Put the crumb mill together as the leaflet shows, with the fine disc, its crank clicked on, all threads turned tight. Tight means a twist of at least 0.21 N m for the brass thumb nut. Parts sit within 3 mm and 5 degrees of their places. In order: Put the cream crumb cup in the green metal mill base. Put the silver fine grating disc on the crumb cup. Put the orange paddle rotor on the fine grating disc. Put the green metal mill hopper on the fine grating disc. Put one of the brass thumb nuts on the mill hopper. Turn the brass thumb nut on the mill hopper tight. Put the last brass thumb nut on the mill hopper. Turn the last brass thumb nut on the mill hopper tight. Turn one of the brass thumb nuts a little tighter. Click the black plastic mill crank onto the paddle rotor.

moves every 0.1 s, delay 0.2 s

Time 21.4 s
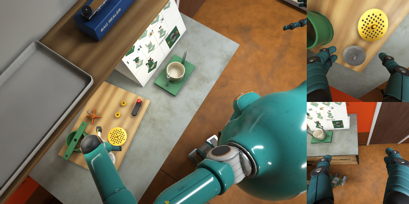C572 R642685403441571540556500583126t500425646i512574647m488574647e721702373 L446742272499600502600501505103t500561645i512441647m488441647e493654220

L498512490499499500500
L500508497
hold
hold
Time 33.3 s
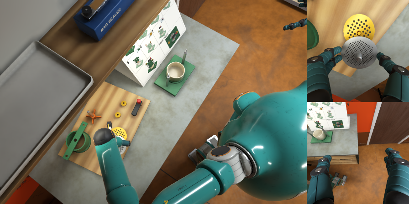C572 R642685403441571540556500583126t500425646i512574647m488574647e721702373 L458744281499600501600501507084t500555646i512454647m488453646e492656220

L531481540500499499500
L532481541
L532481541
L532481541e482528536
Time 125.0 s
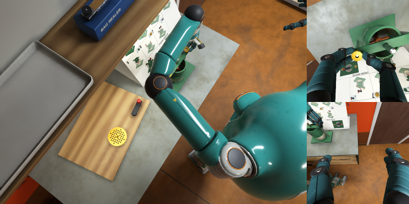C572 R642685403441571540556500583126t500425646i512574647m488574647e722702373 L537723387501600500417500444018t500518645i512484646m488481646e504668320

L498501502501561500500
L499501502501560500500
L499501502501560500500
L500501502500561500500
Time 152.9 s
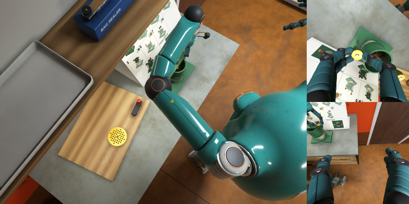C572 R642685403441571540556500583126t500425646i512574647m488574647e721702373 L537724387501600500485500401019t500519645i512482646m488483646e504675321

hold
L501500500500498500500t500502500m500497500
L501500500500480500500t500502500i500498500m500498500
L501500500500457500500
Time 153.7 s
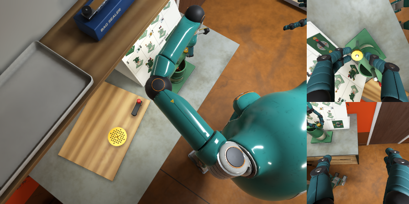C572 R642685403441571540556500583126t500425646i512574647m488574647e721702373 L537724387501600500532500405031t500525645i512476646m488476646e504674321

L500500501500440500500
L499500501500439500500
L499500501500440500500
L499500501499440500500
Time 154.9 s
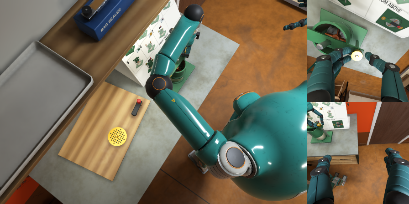C572 R642685403441571540556500583126t500425646i512574647m488574647e721702373 L537724388501600500514500599033t500526645i512476646m488476646e504673321

L500500500500483500500
hold
hold
hold
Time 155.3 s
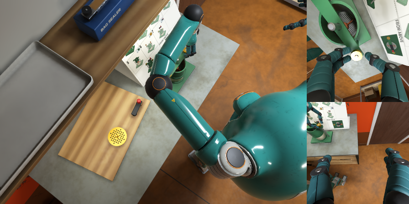C572 R642685403441571540556500583126t500425646i512574647m488574647e721702373 L536724388501600500463500593033t500526645i512476646m488476646e504672321

hold
L500501499
Lt500497500i500504500m500503500
L500501499t500489500i500512500m500511500
Lt500489500
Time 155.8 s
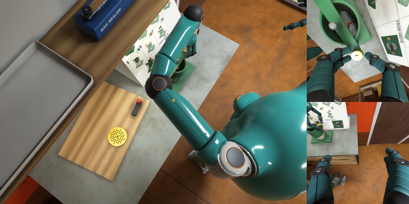C572 R642685403441571540556500583126t500425646i512574647m488574647e722702373 L536724388501600500463500593033t500526645i512476646m488476646e504672321

Lt500497499i500503499m500502499
Lt500488494i500507496m500509496
Lt500476487i500517491m500519491
Lt500470483i500522489m500524489
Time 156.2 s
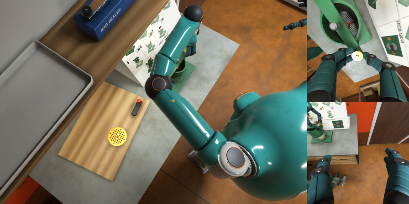C572 R642685403441571540556500583126t500425646i512574647m488574647e722702373 L536724388501600500463500593020t500520645i512483647m488481646e504672320

Li500521490m500524489
Lt500471484i500522491m500526489
hold
Lt500476488i500517493m500522491
L501499501500501500500t500480491i500514495m500518493
L501499501500514500500
L501499501501533500500t500477489i500516493m500520492
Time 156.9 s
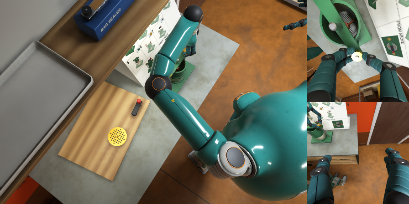C572 R642684403441571540556500583126t500425646i512574647m488574647e721702373 L536724388501600500463501593016t500517644i512486645m488482646e504673320

L501500501501544500500t500474486i500519491m500523490
L501500500501547500500t500471484i500522490m500525489
L502500500501547500500
L502500500500546500500i500521490
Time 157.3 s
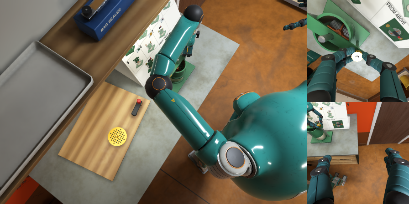C572 R642684403441571540556500583126t500425646i512574647m488574647e721702373 L536724388501600500510500599016t500517644i512486645m488482646e504673321

L501500499500533500500
L501500499500515500500
hold
hold
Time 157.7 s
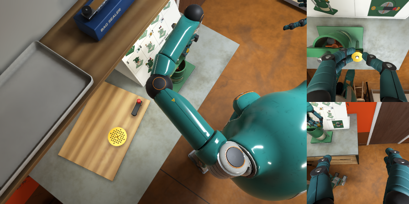C572 R642685403441571540556500583126t500425646i512574647m488574647e722702373 L537724388500600499561500579015t500517644i512486645m488483646e504673321

L501500498501517500500i500518492m500526488
L501500498501533500500
L501500498500540500500
L501500498500538500500i500514494
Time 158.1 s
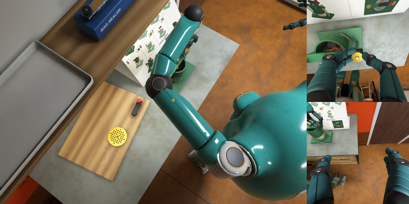C572 R642685403441571540556500583126t500425646i512574647m488574647e721702373 L537724388500600500574500567014t500517644i512489644m488483646e504674321

L501500497500525500500
hold
hold
hold
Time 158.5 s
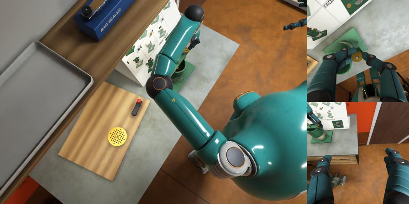C572 R642685403441571540556500583126t500425646i512574647m488574647e722702373 L537724389500600500595500531015t500517644i512489645m488482646e504674321

L499500498500512500500
L500500498500525500500
L500500498500529500500
L499500499500528500500
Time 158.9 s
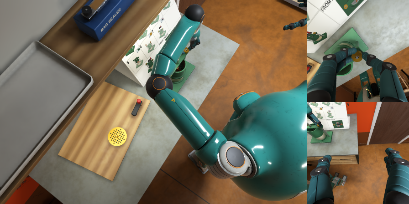C572 R642685403441571540556500583126t500425646i512574647m488574647e722702373 L537724388500600500598500519015t500517644i512489645m488482646e504674321

L499501500500518500500i500519491
hold
hold
L499500500500520500500
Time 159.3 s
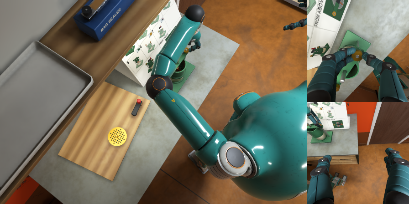C572 R642685403441571540556500583126t500425646i512574647m488574647e721702373 L537724388500600500599500487015t500517644i512487645m488484646e504674321

L500500499500536500500
L500500500500527500500
hold
L499500500500503500500
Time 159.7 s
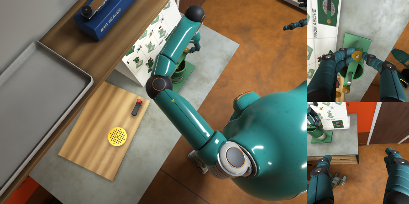C572 R642685403441571540556500583126t500425646i512574647m488574647e721702373 L537724388500600500591500458015t500517644i512486645m488484646e504674321

hold
Lt500477489i500515494m500519492
Lt500492497i500505498m500507498
Lt500501500i500499500m500499500
Lt500502500i500498500m500498500
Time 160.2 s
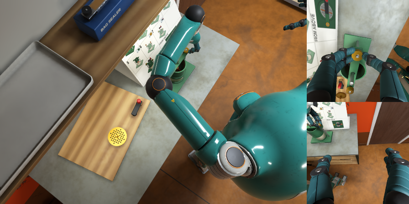C572 R642685403441571540556500583126t500425646i512574647m488574647e722702373 L537724388500600500589500455016t500518644i512486645m488484646e504674321

L500501500t500502500i500497500m500497500
Lt500503500i500496500m500496500
hold
hold
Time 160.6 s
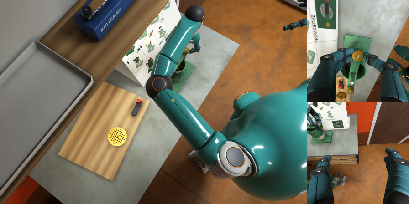C572 R642685403441571540556500583126t500425646i512574647m488574647e721702373 L537724388500600500589500454022t500521644i512483646m488481646e504674321

Li500496500m500498500
Lt500501501i500496501m500498500
Lt500502501i500496501
hold
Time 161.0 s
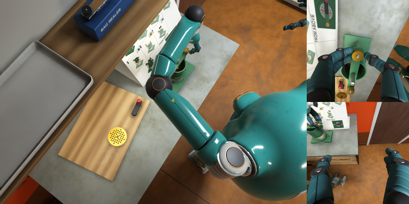C572 R642685403441571540556500583126t500425646i512574647m488574647e721702373 L537724388500600500589500454028t500523645i512479646m488477646e504674321

hold
L500491500
L499482499500499500500t500503500i500497500m500497500
L496478494500494500500
L492481487500488500500
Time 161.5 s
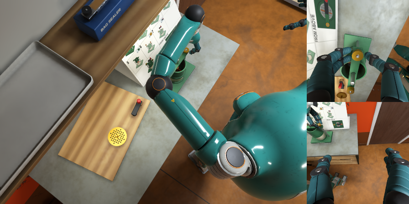C572 R642685403441571540556500583126t500425646i512574647m488574647e721702373 L537723388500600500589500454032t500525645i512476647m488476646e504674321

L485485478500480500500
L479490472500472500500
L477494469499467500500
L478498470499467500500
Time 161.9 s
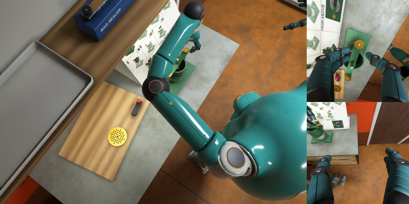C572 R642685403441571540556500583126t500425646i512574647m488574647e722702373 L534715382500600500596500470037t500528645i512474647m488473646e500669317

L479501470500466500500e479496469
L479503469500467499500
L479504470499471499500
L482506474499477500500
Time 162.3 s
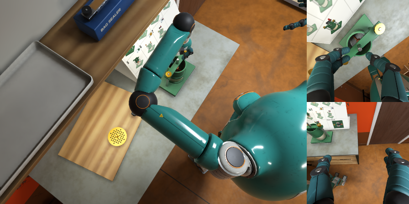C572 R642685403441571540556500583126t500425646i512574647m488574647e722702373 L524713369500600500598500520037t500528645i512473647m488473646e490668303

L487508482499485500500
L493509491500493500500
L497506496500497500500
hold
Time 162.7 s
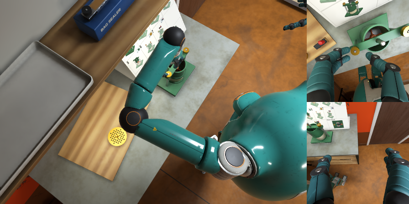C572 R642685403441571540556500583126t500425646i512574647m488574647e722702373 L517716358501600500585499552037t500528645i512473647m488473646e484668292

hold
hold
hold
L501507501
L501513501
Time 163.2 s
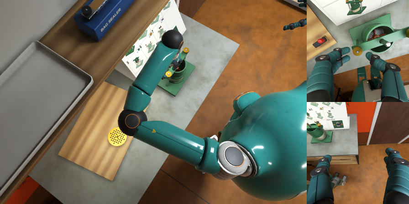C572 R642685403441571540556500583126t500425646i512574647m488574647e722702373 L516717357501600500584499554037t500528645i512473647m488473646e483669290

L501515500
L500513500
L500508500
hold
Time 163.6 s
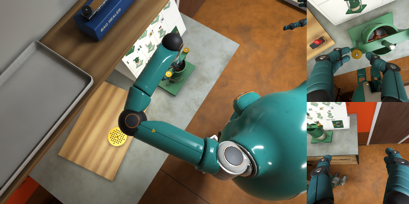C572 R642685403441571540556500583126t500425646i512574647m488574647e722702373 L516722357501600500584499554037t500528645i512473647m488473646e483671290

hold
Lt500496500i500504500m500504500
Lt500488500i500512500m500512500
Lt500488500i500512500
Lt500495500i500504500m500504500
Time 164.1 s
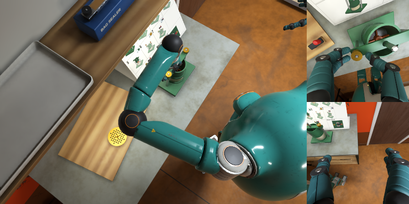C572 R642685403441571540556500583126t500425646i512574647m488574647e722702373 L516724357501600500584499554033t500526645i512475647m488475646e483672290

Lt500494497i500503498m500505498
L500500500t500485492i500509495m500512494
Lt500479489i500515493m500518492
hold
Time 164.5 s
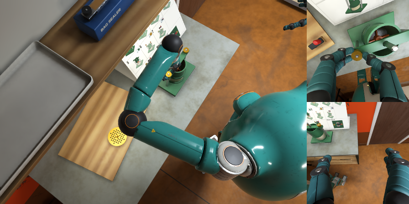C572 R642685403441571540556500583126t500425646i512574647m488574647e722702373 L516724357501600500584499554019t500518645i512483646m488480647e483672290

Lt500479490i500515494m500519493
Li500515495
hold
Lt500476488i500517493m500521492
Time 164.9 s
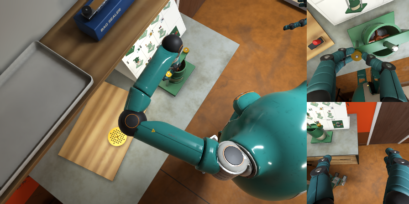C572 R642685403441571540556500583126t500425646i512574647m488574647e722702373 L516724357501600500584500554016t500516644i512485645m488481646e483672290

Lt500473485i500520491m500524490
Lt500470483i500522490m500526489
L499498500
hold
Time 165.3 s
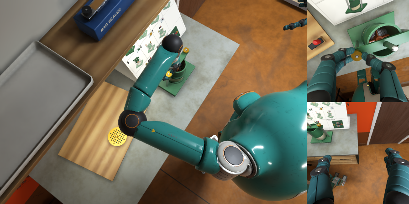C572 R642685403441571540556500583126t500425646i512574647m488574647e722702373 L516724357501600500584500554016t500516644i512485645m488482646e483672290

hold
L500498500500512500500
L500498500500524500500
L500499500500529500500
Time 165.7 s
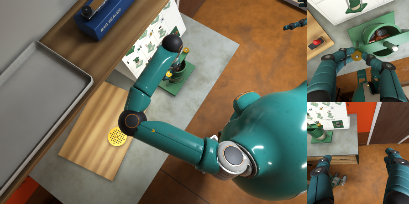C572 R642685403441571540556500583126t500425646i512574647m488574647e722702373 L516724357501600500585500552015t500516644i512485645m488482646e483672290

L500499500500527500500
L500499500500517500500
hold
hold
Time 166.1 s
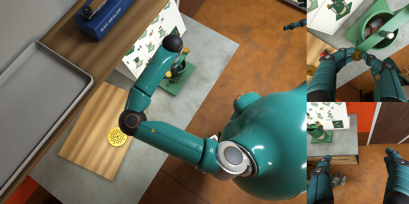C572 R642684403441571540556500583126t500425646i512574647m488574647e722702373 L517724357501600499599500516015t500516644i512485645m488482646e483673291

L499499500501516500500
L500499500501532500500
L500499500500538500500e500498500
L500499500500538500500
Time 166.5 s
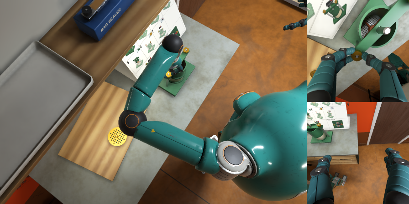C572 R642685403441571540556500583126t500425646i512574647m488574647e722702373 L517724357500600500600500498015t500516644i512485645m488482646e483673290

L500499500500539500500
L499499500500536500500
L499499500500523500500
hold
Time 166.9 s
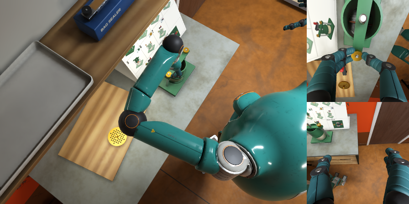C572 R642685403441571540556500583126t500425646i512574647m488574647e722702373 L517724356500600499584499445015t500516644i512485645m488482646e483674291

hold
hold
L499499500500518500500
L499499500501532500500
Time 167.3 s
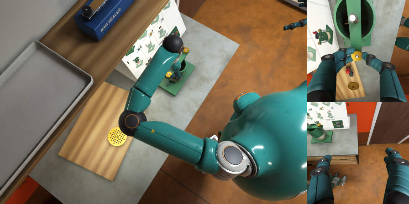C572 R642685403441571540556500583126t500425646i512574647m488574647e722702373 L517724356500600499576499435015t500516644i512485645m488482646e483674291

L499499500500524500500
L499499500500510500500
Li500516493m500526488
Li500513494m500527487
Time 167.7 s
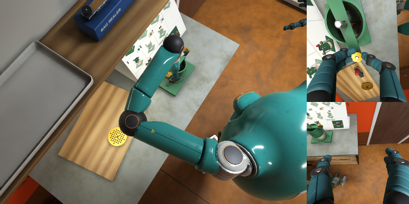C572 R643685403441571540556500583126t500425646i512574647m488574647e722702373 L517724357500600500552500415013t500516644i512490644m488482646e483675291

L497500499499502500500
L497500499499512500500
L497499499500523500500
L497499499500528500500
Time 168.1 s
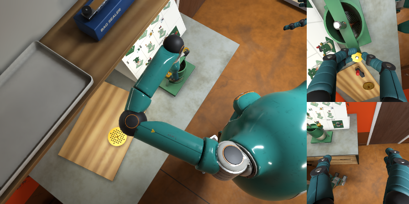C572 R642685403441571540556500583126t500425646i512574647m488574647e722702373 L517724357500600500548500413013t500516644i512490644m488482646e483675291

L497499500500528500500i500510496
L497499500500518500500
hold
hold
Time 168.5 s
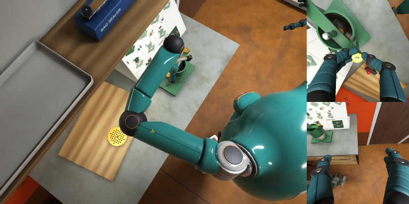C572 R642685403441571540556500583126t500425646i512574647m488574647e722702373 L518724356501600500514500401012t500516644i512492643m488481646e483676291

Lt500477488i500506497m500522490
Lt500492497i500502499m500508498
Lt500501500i500499500m500499500
Lt500502500i500498500m500498500
Lt500502500i500497500m500497500
Lt500502499i500496500m500496500
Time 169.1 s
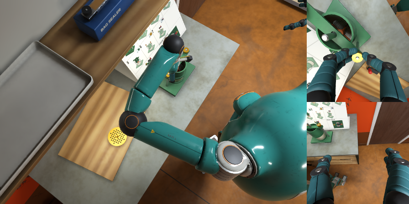C572 R642685403441571540556500583126t500425646i512574647m488574647e722702373 L518724356501600500511500401017t500519645i512491644m488480647e483676291

Lt500505500i500488502m500496500
Lt500505500i500485502m500498500
Lt500505501i500486502
Lt500501501i500494501
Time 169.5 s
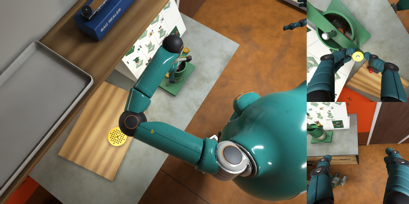C572 R642685403441571540556500583126t500425646i512574647m488574647e721702373 L517723357501600500511500401027t500524645i512483645m488476647e483676291

Li500500501
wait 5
L500501500
hold
hold
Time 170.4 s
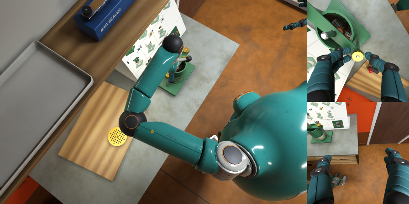C572 R642685403441571540556500583126t500425646i512574647m488574647e722702373 L517724356501600500511500401033t500526646i512476647m488476647e483676291

hold
L500490500
L499481499t500504500i500496500m500496500
L494481495501497501500i500495500
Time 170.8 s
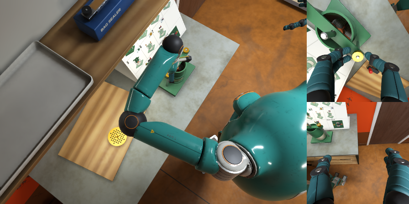C572 R642685403441571540556500583126t500425646i512574647m488574647e722702373 L517724356501600500511500401033t500526646i512476647m488476647e483676291

L487488489502493502500t500504500m500496500
L477497480506487504500
L469507472511481506500e487495450
L465516468514475507500e488497438
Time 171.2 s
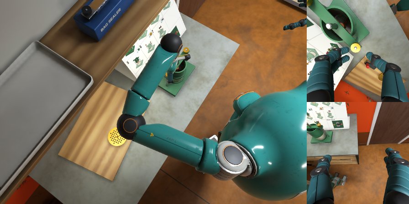C572 R642685403441571540556500583126t500425646i512574647m488574647e722702373 L513717353498600503518503402041t500530646i512471647m488472647e482672288

L464521468515472506500
L464524469509471500500
L464525471502470493500
L463526472494470489500
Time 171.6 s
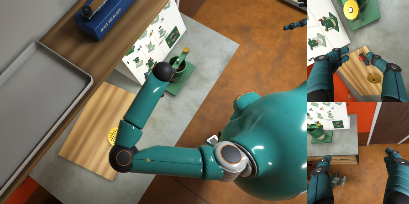C572 R642684403441571540556500583126t500425646i512574647m488574647e722702373 L498724340485597519552524418042t500530646i512471647m488471647e477671263

L464526473489473487500
L467524475490478489500
L473520478492483493500
L482517485495490497500
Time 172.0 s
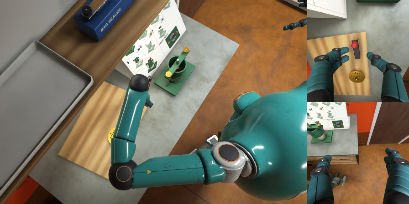C572 R642685403441571540556500583126t500425646i512574647m488574647e722702373 L482735328496600505584506446042t500530646i512471647m488471647e477673250

L492514493498496499500
L497509498500499500500
hold
hold
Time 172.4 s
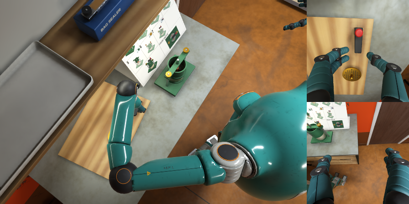C572 R642685403441571540556500583126t500425646i512574647m488574647e722702373 L476742322501600499590499457042t500530646i512471647m488471647e478675248

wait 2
L501507500500499500500
L502515500500498500500
L502520500
L501521500e499505503
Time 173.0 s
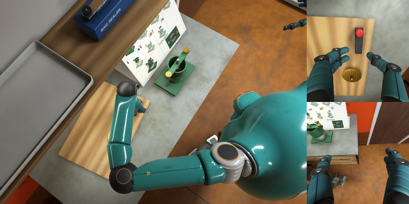C572 R642685403441571540556500583126t500425646i512574647m488574647e722702373 L476744322501600500591499458042t500530646i512471647m488471647e478676248

L500519500
L499513500
L499507500
hold
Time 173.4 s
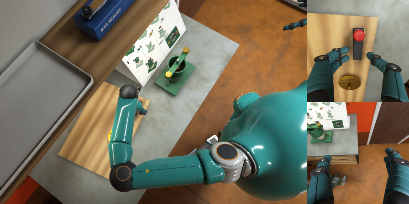C572 R642685403442571540556500583126t500425646i512574647m488574647e721702373 L477752322501600499591499459042t500530646i512471647m488471647e477678249

hold
Lt500495500i500505500m500504500
Lt500487500i500512500m500512500
Li500512500m500512500
